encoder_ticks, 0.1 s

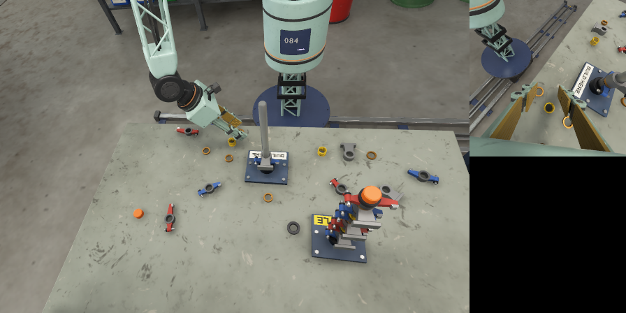R joints 30 55 113 27 41 9, 568 -200 68, -20 46 -86, 91 42 2, 59. Torso joints 162. Camera 1156 -19 837, -51 -19 -84, -14 98 -14
2395,2669,3332,2356,2515,2152,59,162

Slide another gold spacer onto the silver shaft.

2393,2684,3341,2319,2493,2143,59,162
